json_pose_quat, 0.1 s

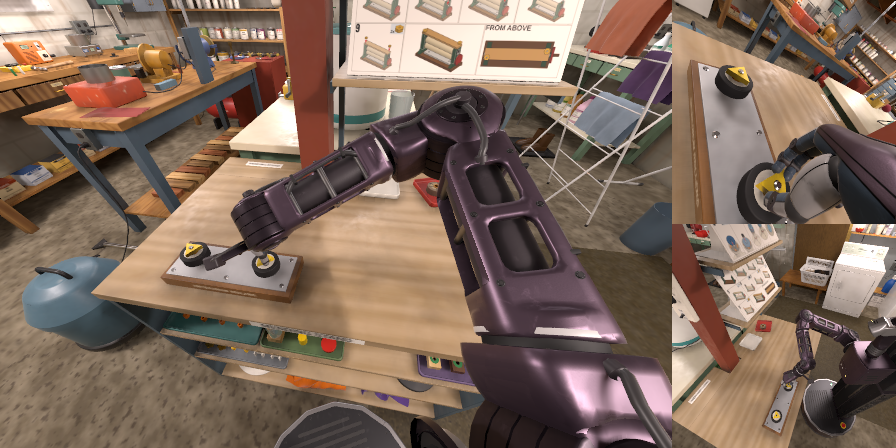R 451 49 885, 0 0 -100, 97 25 0, 18, tips 13 24 104, 20 54 105, 5 56 105, -8 36 47, -18 35 43. Base. Head -15 44. Camera 130 -23 1265, 69 -19 -70, -27 -96 0
{"arm": {"position": [0.451, 0.049, 0.885], "rotation": [0.000, -0.614, -0.789, 0.000], "gripper": 0.018, "thumb": [0.013, 0.024, 0.104], "index": [0.020, 0.054, 0.105], "middle": [0.005, 0.056, 0.105], "ring": [-0.008, 0.036, 0.047], "little": [-0.018, 0.035, 0.043]}, "base": [0.000, 0.000, 0.000], "head": [-0.269, 0.775]}

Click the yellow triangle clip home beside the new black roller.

{"arm": {"position": [0.451, 0.049, 0.884], "gripper": 0.002, "thumb": [0.016, 0.046, 0.096], "index": [0.018, 0.044, 0.101], "middle": [0.005, 0.045, 0.100]}, "head": [-0.267, 0.774]}
